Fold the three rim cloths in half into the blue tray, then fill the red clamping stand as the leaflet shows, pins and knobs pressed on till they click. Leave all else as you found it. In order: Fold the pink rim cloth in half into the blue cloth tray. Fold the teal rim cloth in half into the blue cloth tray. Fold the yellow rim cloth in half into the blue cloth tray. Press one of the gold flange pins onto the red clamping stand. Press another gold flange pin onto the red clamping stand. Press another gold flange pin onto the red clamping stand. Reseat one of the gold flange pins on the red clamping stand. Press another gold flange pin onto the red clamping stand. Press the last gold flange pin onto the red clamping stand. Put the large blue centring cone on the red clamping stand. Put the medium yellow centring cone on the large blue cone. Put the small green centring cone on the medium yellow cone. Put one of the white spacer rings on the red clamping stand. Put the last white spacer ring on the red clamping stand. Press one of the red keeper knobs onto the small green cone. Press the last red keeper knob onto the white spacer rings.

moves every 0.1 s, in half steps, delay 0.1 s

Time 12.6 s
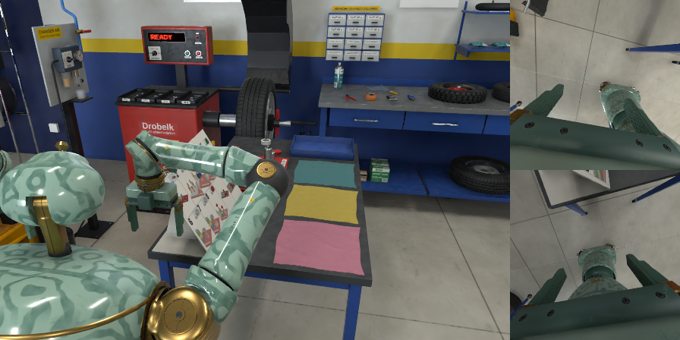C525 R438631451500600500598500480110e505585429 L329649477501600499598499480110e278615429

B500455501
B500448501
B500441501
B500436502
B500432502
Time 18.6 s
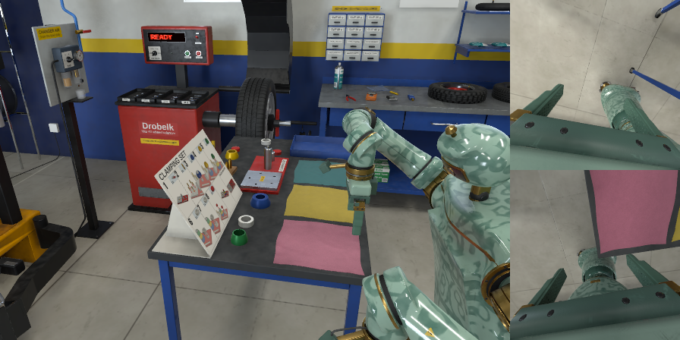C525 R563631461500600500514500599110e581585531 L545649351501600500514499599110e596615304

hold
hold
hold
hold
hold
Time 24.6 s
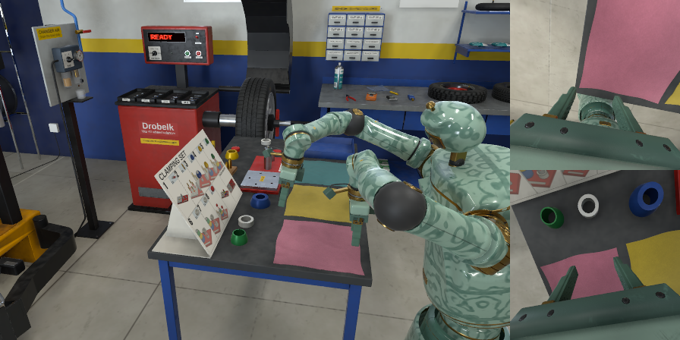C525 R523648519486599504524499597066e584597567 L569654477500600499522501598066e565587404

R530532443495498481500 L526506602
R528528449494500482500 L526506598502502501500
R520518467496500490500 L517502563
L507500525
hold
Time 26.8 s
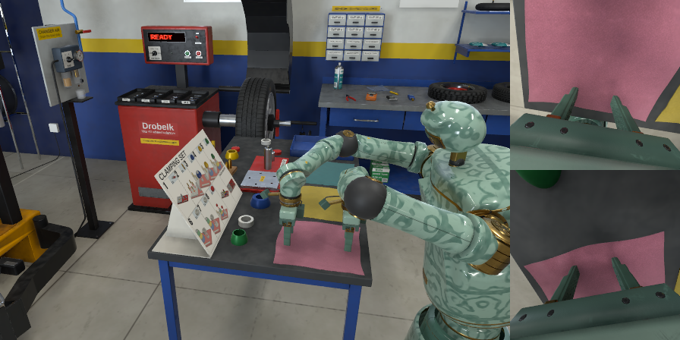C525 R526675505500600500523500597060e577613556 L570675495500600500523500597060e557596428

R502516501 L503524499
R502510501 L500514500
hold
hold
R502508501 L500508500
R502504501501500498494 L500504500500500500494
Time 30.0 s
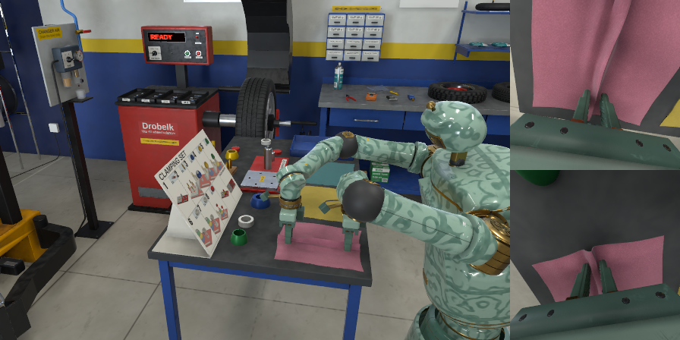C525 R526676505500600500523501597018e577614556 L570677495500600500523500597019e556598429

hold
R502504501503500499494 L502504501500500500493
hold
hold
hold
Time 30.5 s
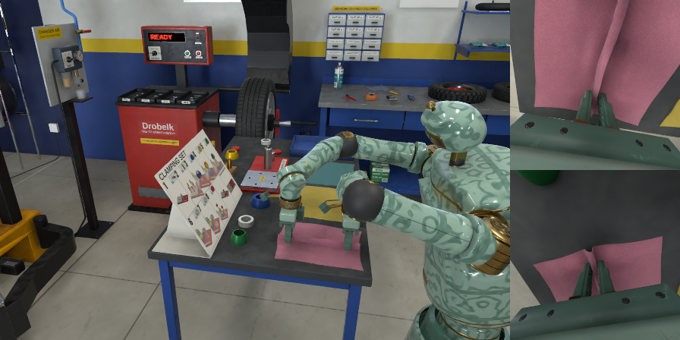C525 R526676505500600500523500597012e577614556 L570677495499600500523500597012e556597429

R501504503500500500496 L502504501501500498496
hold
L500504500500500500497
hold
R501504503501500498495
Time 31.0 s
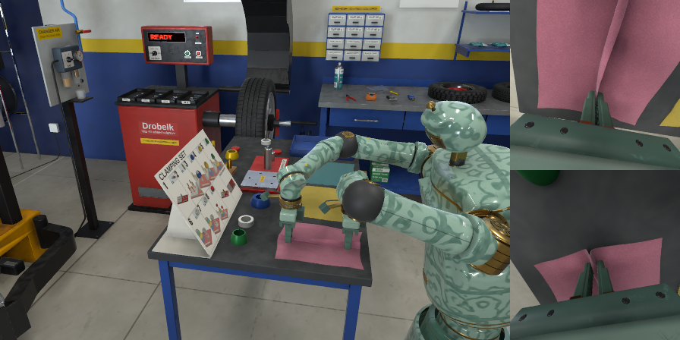C525 R526676505499600500522500597010e577614556 L570677495500600500523500597002e556598429

hold
R502504501500500500495
R502504501500500500495
hold
hold
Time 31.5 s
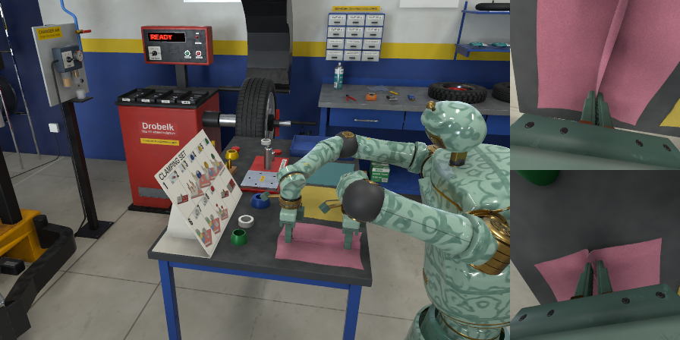C525 R526676505500600500522501597009e577614556 L570677495500600500523500597002e556598429

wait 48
R501492503 L502492501
R501478503 L502478501
R500468500 L500468500
R501462498 L501466498
R501458498 L501460498
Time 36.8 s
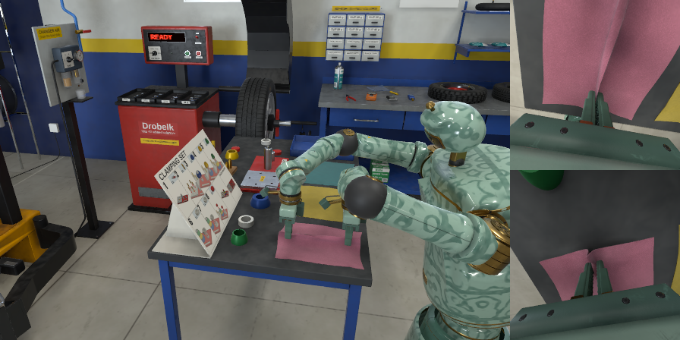C525 R526671505500600500522500597009e577612556 L570673495500600500523500597002e557595428

R500450500 L502450501
R500444500 L502444501
R502444501 L503444499
R502444501 L503446499
R500444500 L502446501
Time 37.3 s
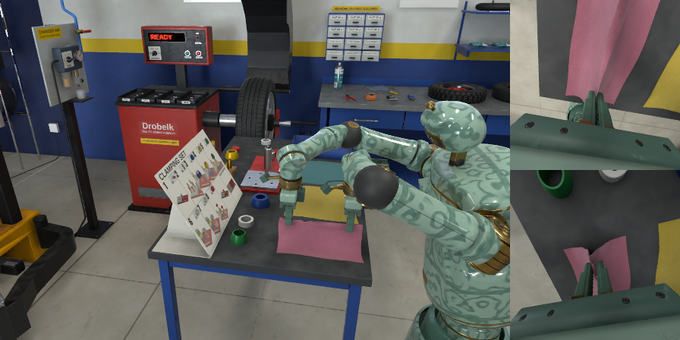C525 R526658505500600500522500597009e579604555 L570660495500600501523500597002e561588426

R500444500 L500446500
R500446500 L502444501
R500444500 L503444499
R500444500 L503446499498500499500
R500444500 L500446500
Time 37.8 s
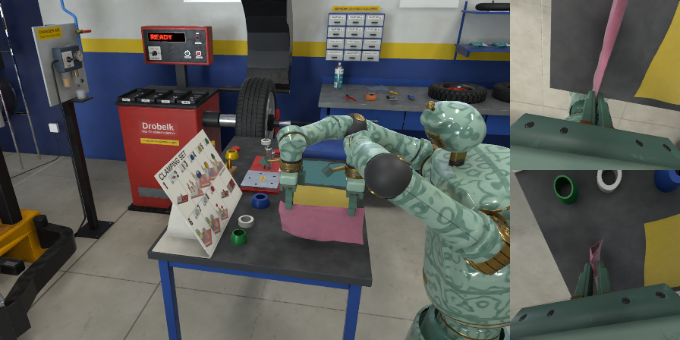C525 R526644505500600500522500598009e581597552 L570646495500600501523500597002e566580424

R500448500 L502450501
R502466501 L503468499
L503486499
L500498500
hold
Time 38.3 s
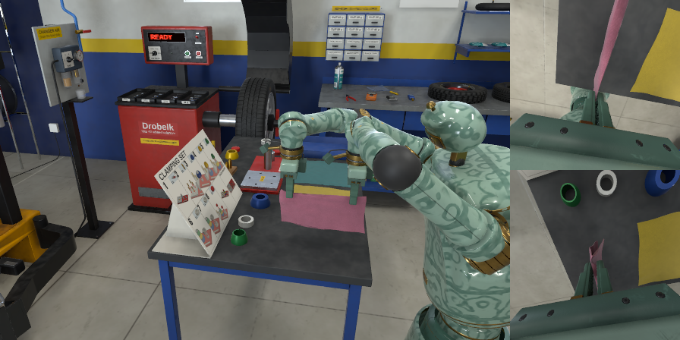C525 R526635505500600500522500598009e583592548 L570637495500600500523500597002e569576423

hold
hold
hold
hold
hold
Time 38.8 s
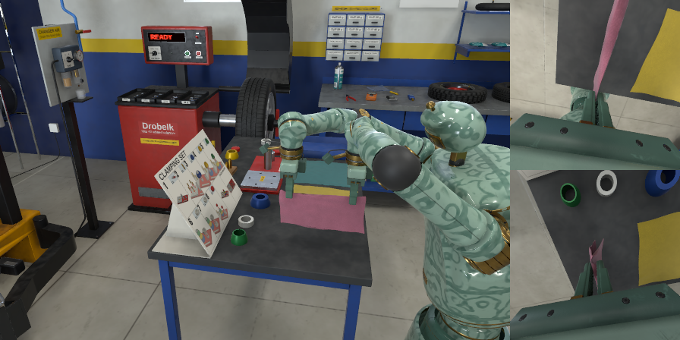C525 R526635505500600500522500598009e583592548 L570637495500600500523500597002e569576423

hold
hold
hold
hold
hold
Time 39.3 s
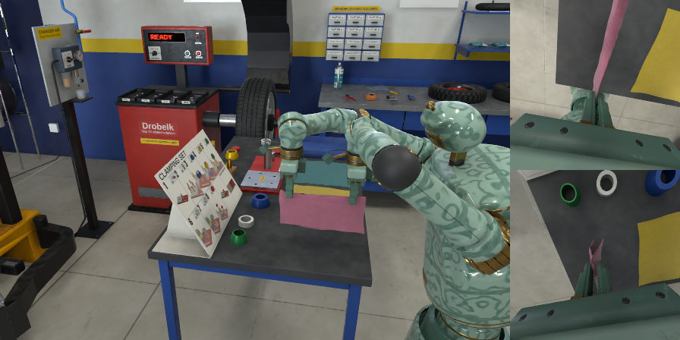C525 R526635505500600500522500598009e583592548 L570637495500600500523500597002e569576423

B500497500
B500492500
B500486500
B500480500
B499474500
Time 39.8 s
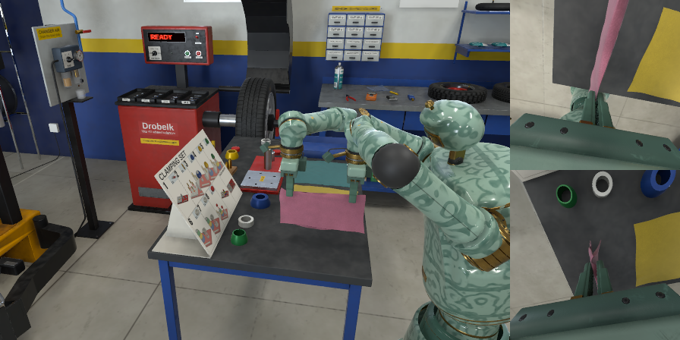C525 R527636509500600500522500598009e584592551 L571637499500600500523500597002e570576426

B499468501
B499462501
B499457501
B499452500
B500448500
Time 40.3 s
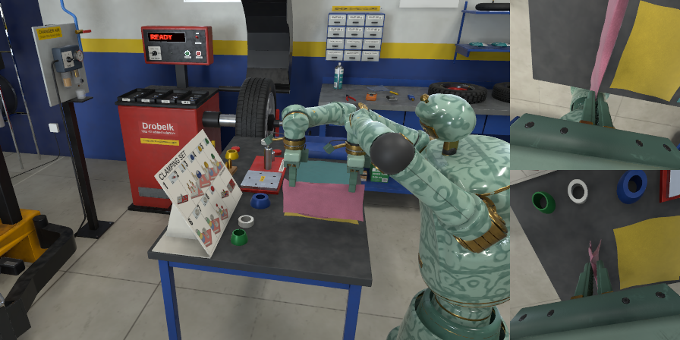C525 R531636527500600500522500598009e587592568 L575637517500600500523500597002e574576443

B499443501
B499439501
B499436501
B499433501
B499430501
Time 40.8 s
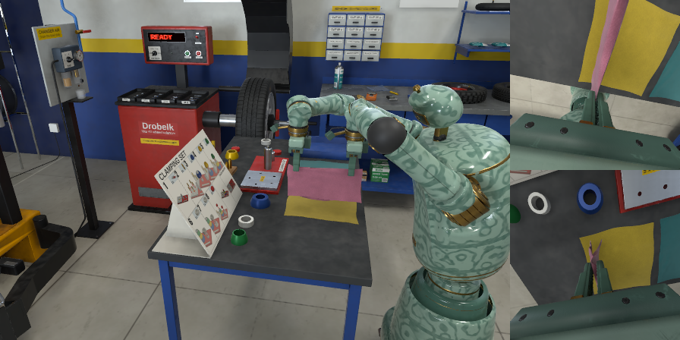C525 R537635557500600500522500598009e594592597 L582637547500600500522500597002e580576472

B499429501
B499427501
B499426501
B499426501
B498426501
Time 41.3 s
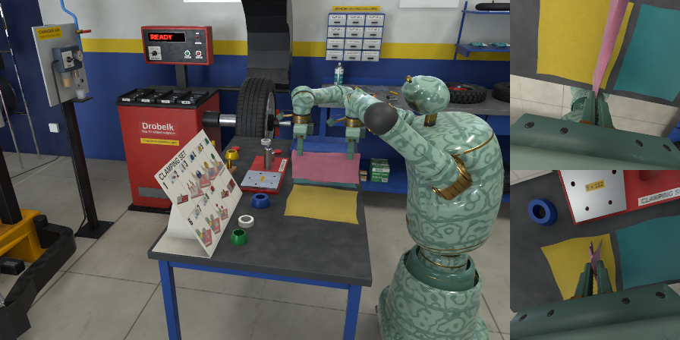C525 R545635594500600500521500598009e601592633 L589637584500600500522500598002e588576508

B498427501
B499428501
B499429501
B499432501
B499435501
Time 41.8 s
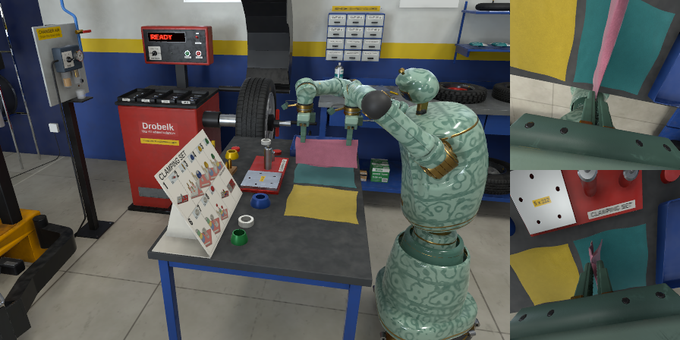C525 R552636630500600500521500598009e609592670 L597637620500600500522500598002e596576545

B499438501
B499442501
B499446500
B499450500
B499455501
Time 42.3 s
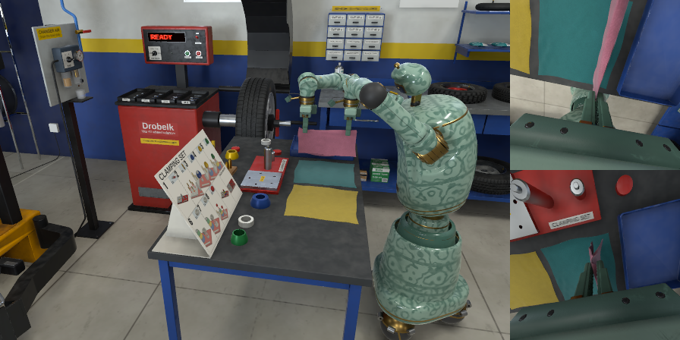C525 R559636659500600500521500598009e615592700 L603637650500600500521500598002e603576575

B499460501
B500466500
B500472500
B500478500
B499484500
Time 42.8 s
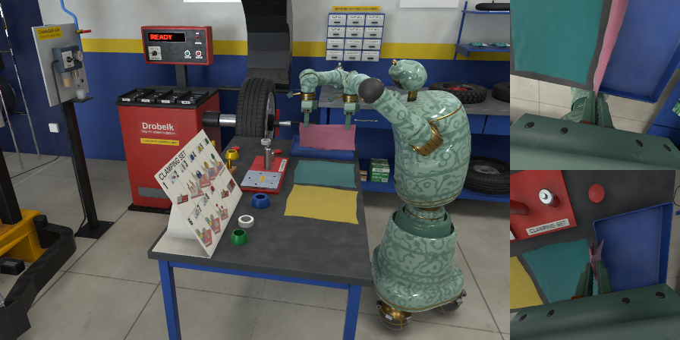C525 R562636677500600500521500598009e619592720 L607637667500600500521500598002e607576594

B499490500
hold
hold
hold
hold
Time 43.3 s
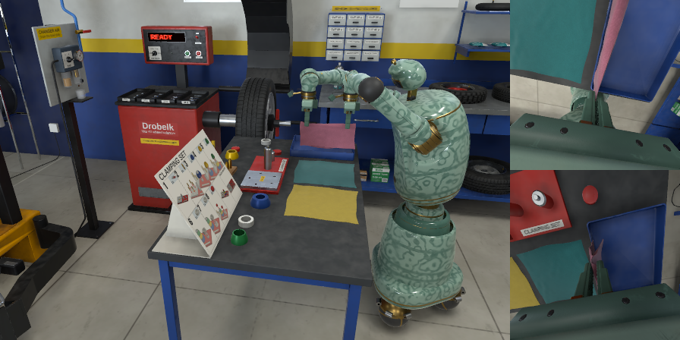C525 R563636680500600500520500598009e620592724 L608637671500600500521500598002e608576599

hold
hold
hold
hold
hold
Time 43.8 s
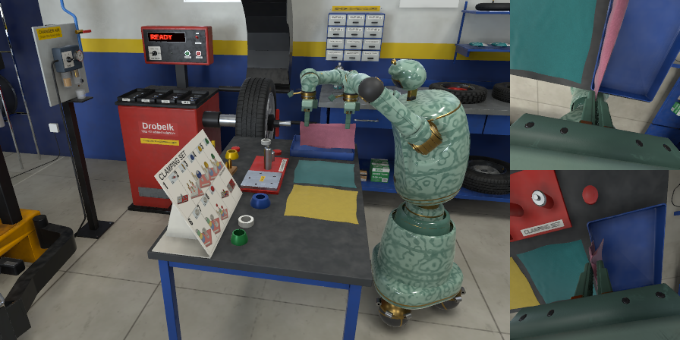C525 R563636680500600500521500598009e620592724 L608637671500600500521500598002e608576599

hold
hold
hold
hold
hold
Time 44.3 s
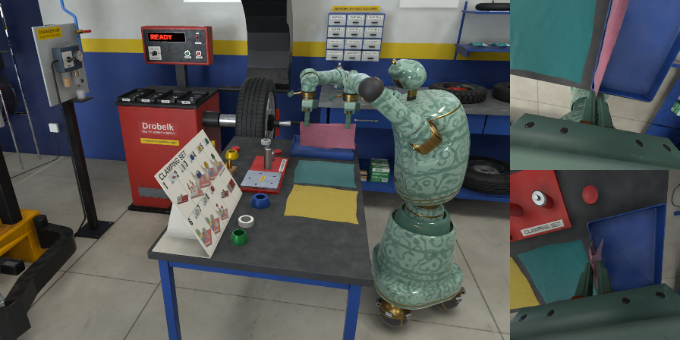C525 R563636680500600500521500598009e620592724 L608637671500600500521500598002e608576599

hold
hold
hold
hold
hold
hold
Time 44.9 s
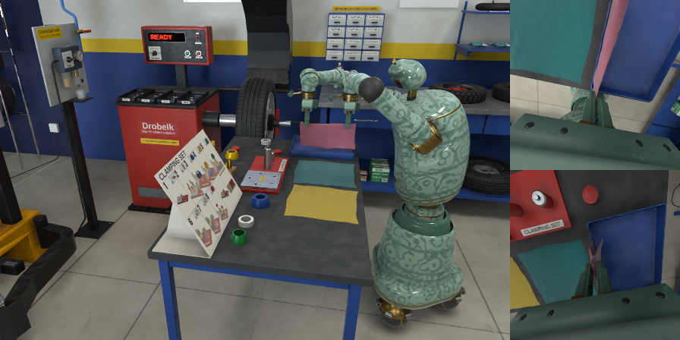C525 R563636680500600500521500598009e620592724 L608637671500600500521500598002e608576599

hold
B501499500
B504495498
B508488496
B511484494
B511483494
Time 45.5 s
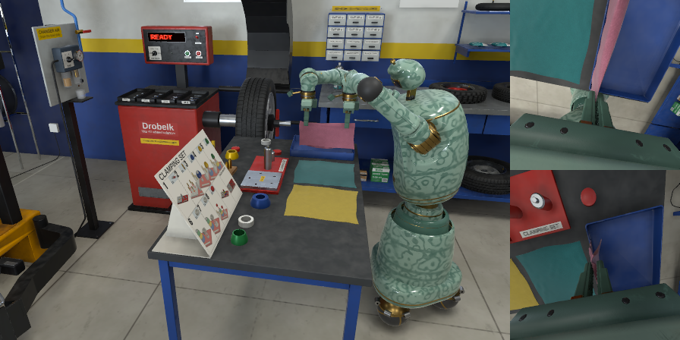C525 R562635683500600500521500598009e619592727 L607637673500600500522500598002e606576602

B508487496
hold
hold
hold
hold
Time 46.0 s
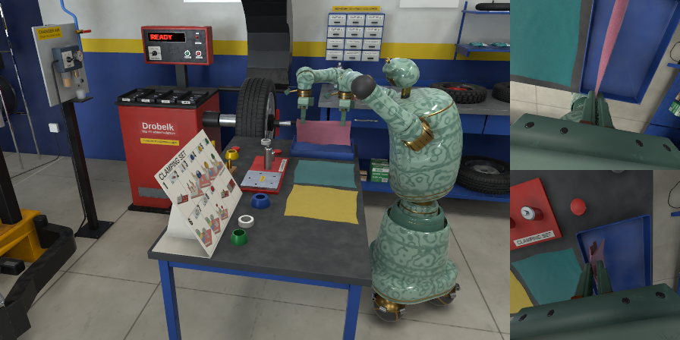C525 R560635691500600500522500598009e618592734 L605637680500600500523500597002e603576609

hold
hold
hold
R501520498 L503520499
R502542496497500501500 L503542499497500501500
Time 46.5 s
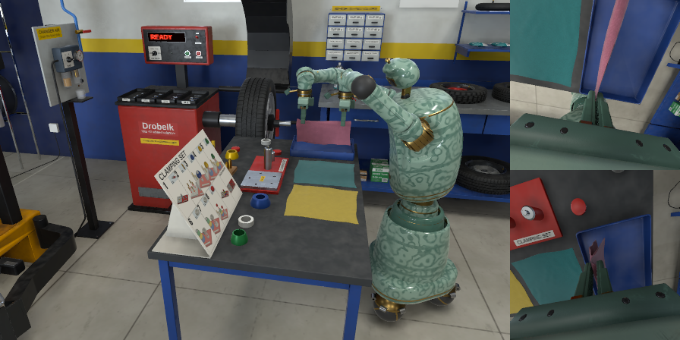C525 R560635691500600500522500598009e618592734 L605637680500600500523500597002e603576609

R500554494 L501552498
R501550498497500501500 L501548503497500501500
R505542513495500502500 L506542516495500502500
R509536530490502502500 L509536530492500503500
R511532541488502504500 L511532541488500504500
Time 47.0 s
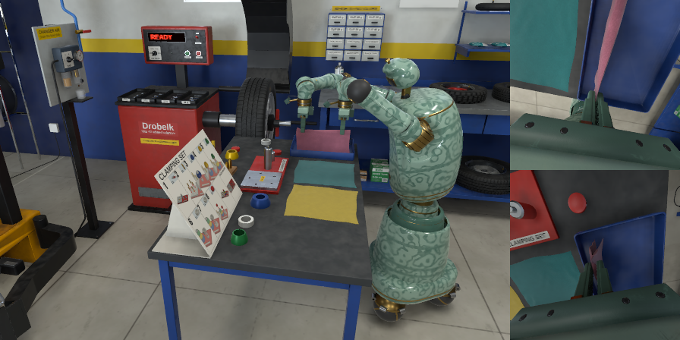C525 R560647691499600498522502598009e616598739 L605649681499600497523503597002e600580613

R511532541488500504500 L511530541488500504500
R511532537488500502500 L511530537490500502500
R511530535488500502500 L509532534490500502500
R509530534488500502500 L509532534490500502500
R511532535488500502500 L511530535488500504500
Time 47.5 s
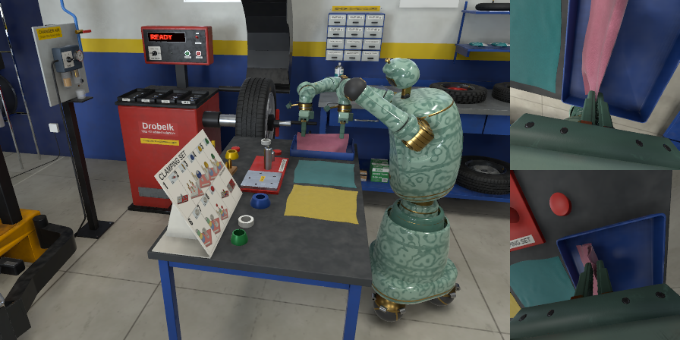C525 R563656701496599487522513597009e618604757 L607658691497599487523514596002e601582630

R510530532488500502500 L510530532488500504500
R509530530488500504500 L509528530490500504500
R507528529488500504500 L507528529490500502500e506534552
R507528529488500502500 L507528529490500502500e500542546
R506528526488500502500 L508528527490500502500e499546543
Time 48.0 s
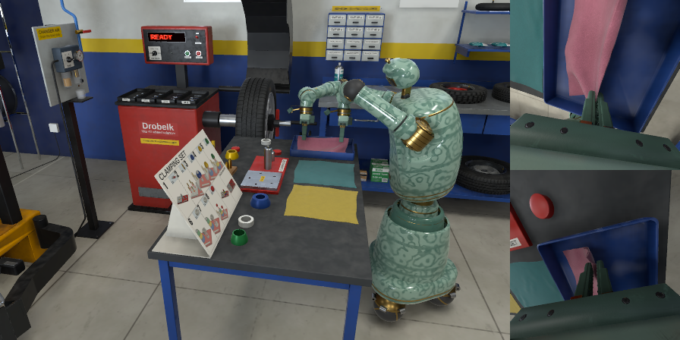C525 R565664709494597476522524594009e623612770 L609666700495597476522525594002e605588645

R507524525490500502500 L507524525490500504500e503544540
R510524524490500502500 L508524523490500502500e503544538
R506524522491500501500e509518519 L506522522492500503500e504542532
R503514514e513516516 L504514512
R503502503499500502500 L503504503
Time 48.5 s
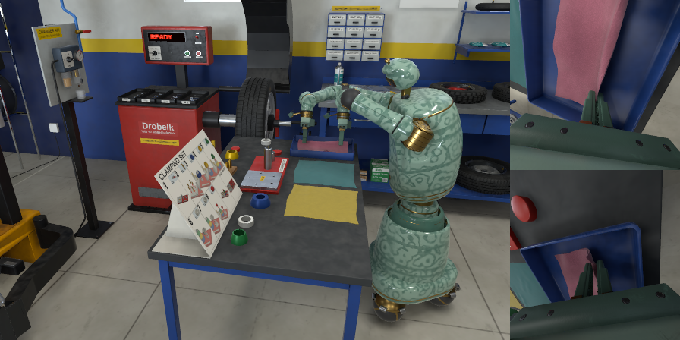C525 R566671716493594467521533592009e627619778 L611673706493594467521534592002e605600656

hold
hold
hold
hold
R496476483504500500500 L497476481504500500500e480496470
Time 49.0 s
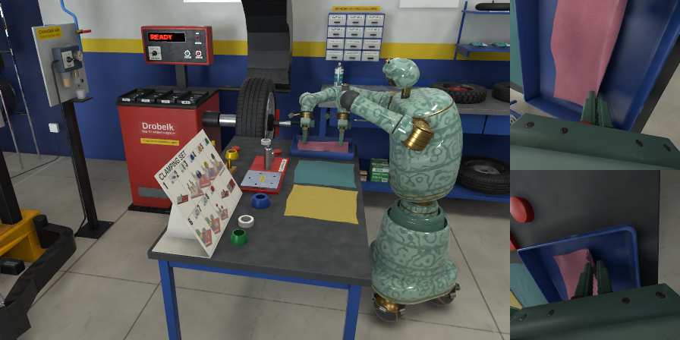C525 R566672716492594467521534592009e628620779 L611673707492594467521534592002e605601656

R492456466510500498500 L492456466510500498500e465490444
R489444454512500496500 L491446455512500496500
R491446455514500497500 L491448455512500496500
R491444459513500499500 L492444458512500496500
R492444458512500498500 L494444458512500496500
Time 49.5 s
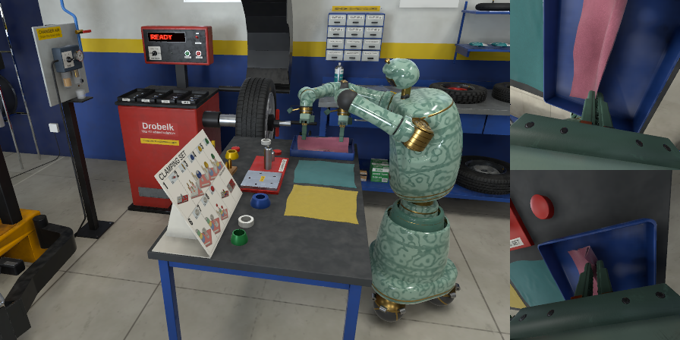C525 R564662708494597474522526594009e623612770 L609664699494597475522526594002e599597643

R490444457512500498500 L494444458512500496500
R489444459512500496500 L491444459510500498500
R492442462512500496500 L491444459510500498500
R492442462513500499500 L493444460510500496500e497482436
R493442460513500499500 L493444460512500496500e497486434
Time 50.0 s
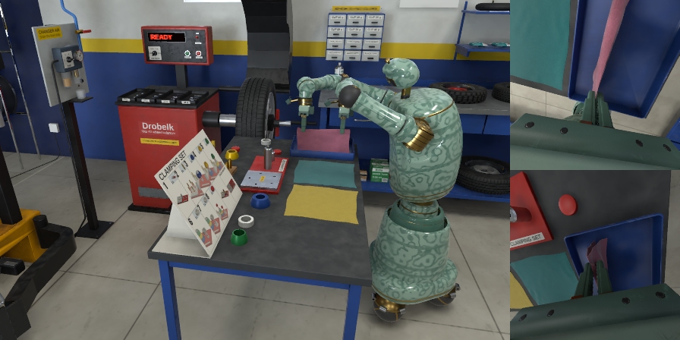C525 R562648698497599485522515596009e618601754 L607649688496599486522515596002e597589625

R491446459512500498500 L493446460512500498500e501486435
R491464455507500499500 L491464455507500499500e502490442
R489486450 L490486450e505490446
R487496449 L487496449
R489500448 L488498447
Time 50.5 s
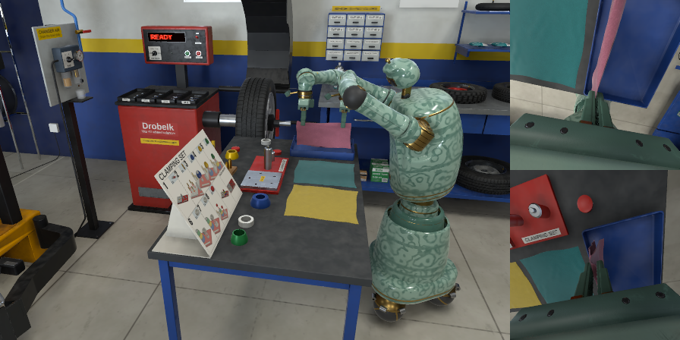C525 R560637687499600493522507597009e617594735 L604639677498600494523506597002e597586609

R488510445497500503500 L488510445496500500500
R488524445494500504500 L490526446491498501500
R492534466492500503500 L492534466490500502500
R498534488493500501500 L498534488493500501500
R500522500 L502522501
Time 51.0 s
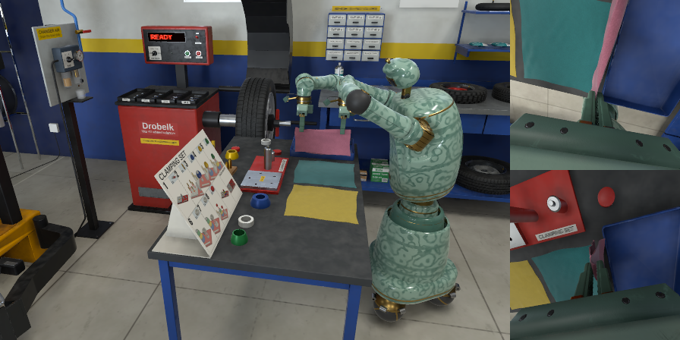C525 R557642674497599490522510597009e615598723 L601643664497599490523510597002e597587598

hold
hold
hold
hold
hold
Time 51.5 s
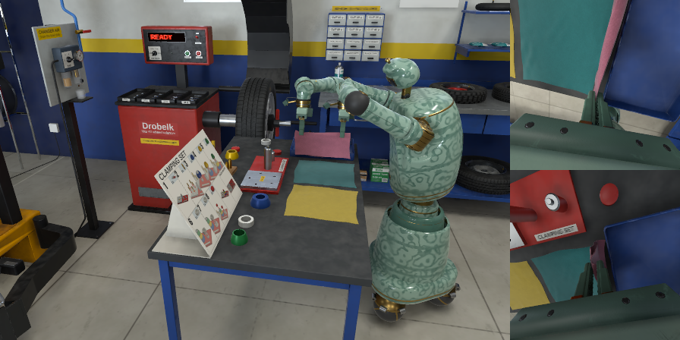C525 R556644674497599488522512597009e614600725 L601646664497599488522512597002e596588599

R502498501
hold
hold
hold
hold
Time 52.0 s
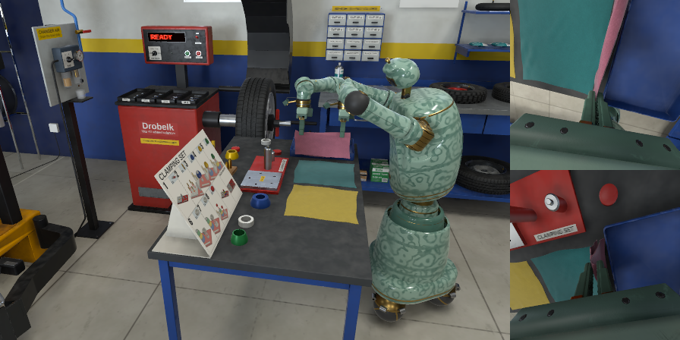C525 R556644674497599488522512597009e614600725 L601646664497599488522512597002e596588599

hold
hold
hold
R504508510497500501500 L504508510497500501500
R506518522 L507518520
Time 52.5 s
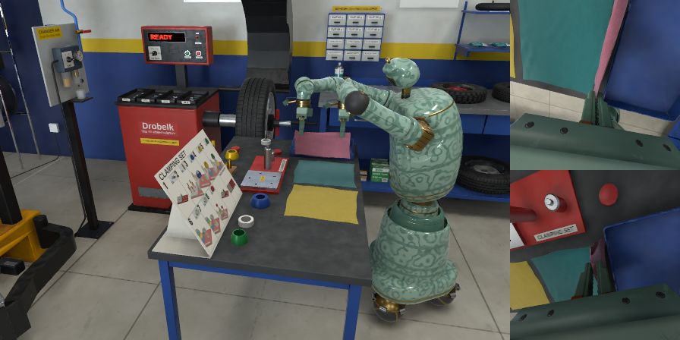C525 R556644674497599488522512597009e614600725 L601646664497599488522512597002e596588599

R509524534495500502500 L509522534495500502500
R511522537493500501500 L510522539493500501500
R512520540491500501500 L511520541493500501500e494508560
R511520541493500501500 L511520541493500501500
R512524544493500501500 L513524542495500502500
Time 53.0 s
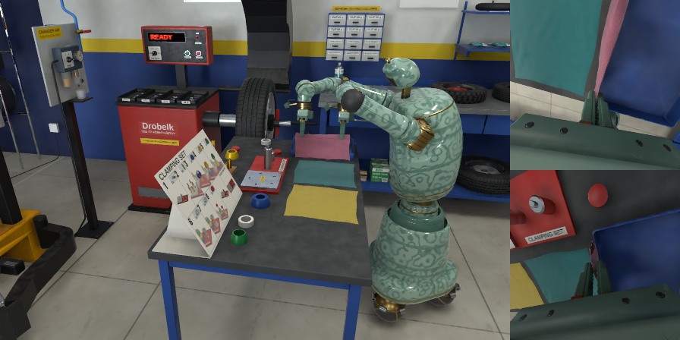C525 R558650682496598483522517596009e614603740 L603652672496598483522517596002e595589611

R514526545493500501500 L514526545495500502500
R513526547494500500500 L513528547495500502500
R513528547494500500500 L513528547493500501500
R513530547493500501500 L511528546493500501500
R513528547493500501500 L513528547495500502500
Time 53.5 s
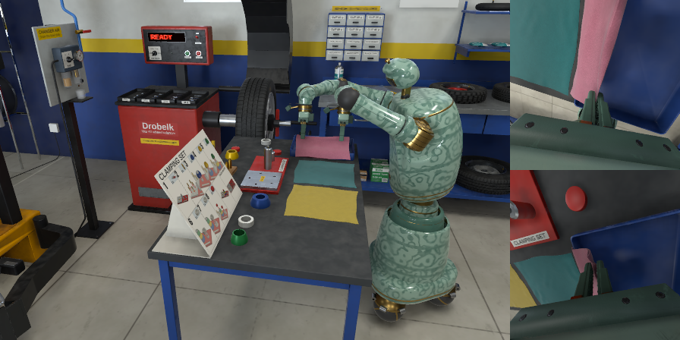C525 R561657694495597477522523595009e617608756 L606659684495597477522524595002e595592627

R513528547493500501500 L513528547495500502500
R511528546493500501500 L512528544495500502500e511524561
R511526541 L511526541495500502500e512526553
R511522537496500500500 L511524537495500502500
R511522535496500500500 L509522534
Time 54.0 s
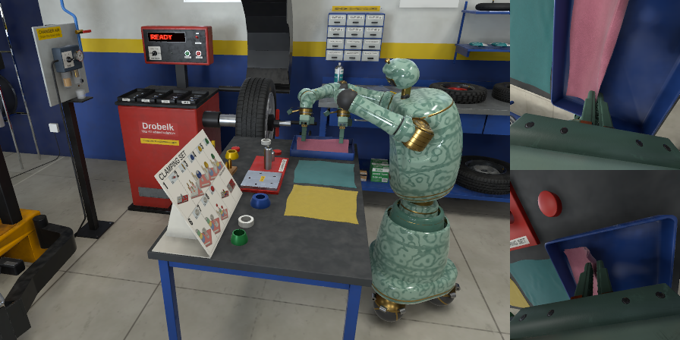C525 R564664706493596471521530593009e622614769 L608666696494595471521530593002e599597643

R509522534496500500500 L509522534497502501500
R507518529496500500500 L507518529497502501500
R506514522 L508514523497500501500
R507512518 L507512518
R506512518499500502500 L506512518499500502500
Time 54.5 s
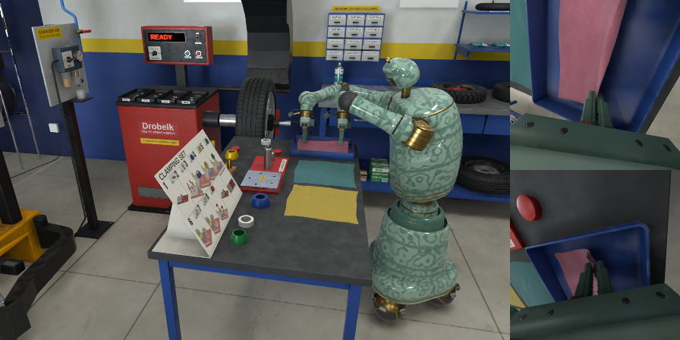C525 R566670713493594467521533592009e626618777 L610671704493594468522533592002e603601653

R504508512 L504508512
hold
hold
hold
hold
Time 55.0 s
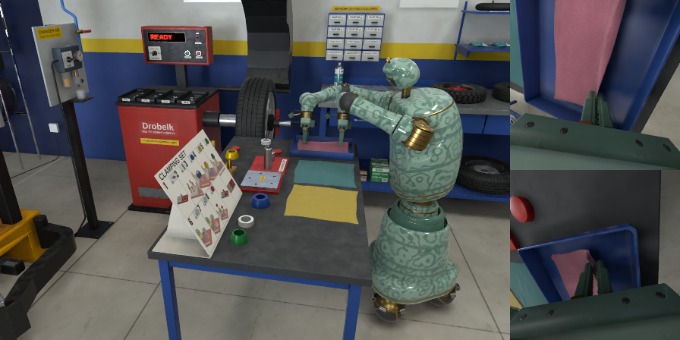C525 R566671716492594467521534592009e628619779 L611673707492594467521534592002e604603656

hold
R500498500500500500525 L501498498500500500532
hold
R503500499
R503500499
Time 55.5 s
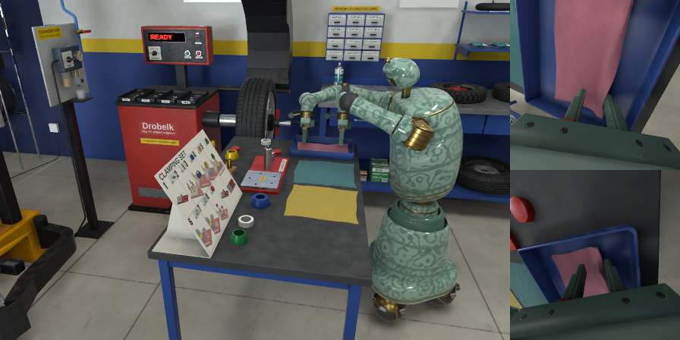C525 R566671716492594467521534592034e628619779 L611673706492594467521534592034e604603656

R503496503501500498503 L501496503
R503488508505500498500 L503490508504500500500
R504482512509500499503 L505484513510500498506
R504480512510500498500 L505482513510500498500
R502476510512500496503 L502476510512500498500
